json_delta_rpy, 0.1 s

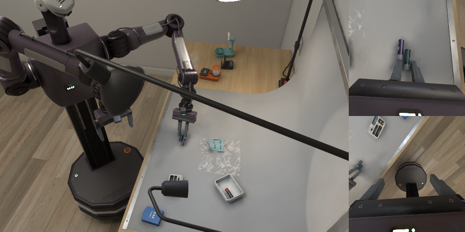R 443 29 291, 0 0 -100, 0 -100 0, 110. L 399 350 15, 32 -38 -87, -77 -64 0, 20. Camera 1202 -149 1131, -60 34 -72, 53 84 -4

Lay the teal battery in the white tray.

{"left": {"position": {"x": -0.2, "y": 0.8, "z": 0.1}, "grip": 0.00}}
